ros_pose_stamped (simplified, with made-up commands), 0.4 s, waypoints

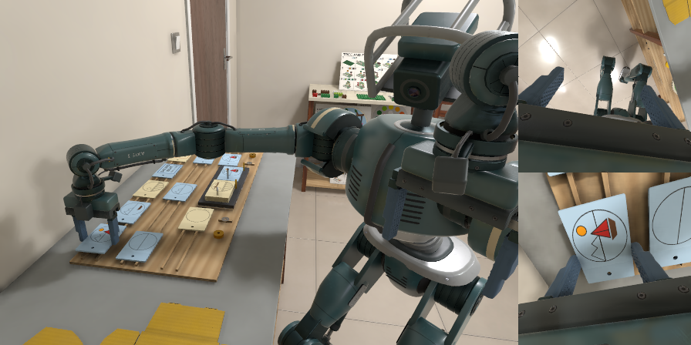R 603 -449 39, 1 1 -100, -71 71 0, 73. L 357 215 309, 0 0 -100, 0 -100 0, 110. Base. Camera 717 336 560, -55 -71 -43, -79 61 2
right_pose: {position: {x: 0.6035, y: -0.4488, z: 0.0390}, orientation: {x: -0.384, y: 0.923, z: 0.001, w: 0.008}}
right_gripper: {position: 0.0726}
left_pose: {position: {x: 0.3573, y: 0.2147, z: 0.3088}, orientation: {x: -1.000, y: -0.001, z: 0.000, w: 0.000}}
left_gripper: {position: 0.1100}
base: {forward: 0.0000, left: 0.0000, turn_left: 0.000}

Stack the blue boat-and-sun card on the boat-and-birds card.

right_pose: {position: {x: 0.5413, y: -0.4642, z: 0.0890}, orientation: {x: -0.384, y: 0.923, z: 0.002, w: 0.008}}
right_gripper: {position: 0.0632}
left_pose: {position: {x: 0.3571, y: 0.2148, z: 0.3088}, orientation: {x: -1.000, y: -0.001, z: 0.000, w: 0.000}}
base: {forward: 0.0002, left: 0.0003, turn_left: 0.000}
